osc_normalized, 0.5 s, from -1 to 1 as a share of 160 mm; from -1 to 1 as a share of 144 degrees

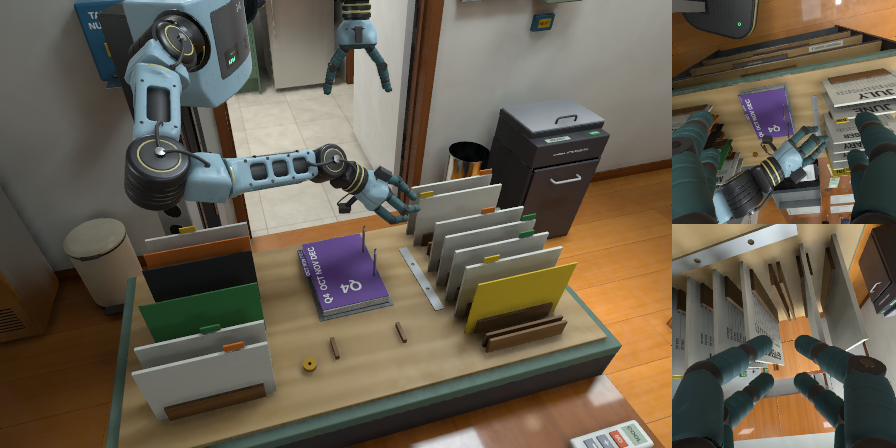R 552 -238 178, 76 27 -60, -23 96 14, 17, tips 19 -17 131, 19 16 131, -19 16 131, -19 -17 131. L 418 -71 372, 5 -22 -97, 97 23 0, 112, tips 19 66 131, 19 -66 131, -19 -66 131, -19 66 131. Base. Camera 534 -999 768, -14 75 -65, 99 17 -2

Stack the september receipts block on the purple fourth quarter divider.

[0.265, -0.138, -0.049, -0.053, 0.025, 0.061, 0.70, 0.000, 0.000, 0.000, 0.000, 0.000, 0.000, 0.000, 0.000, 0.000, 0.000, 0.000, 0.000, 0.000, 0.000, 0.000, 0.000, 0.000, 0.000, -1.00, 0.000, 0.000, 0.000, 0.000, 0.000, 0.000, 0.000, 0.000, 0.000, 0.000, 0.000, 0.000, 0.000, 0.000, 0.000]
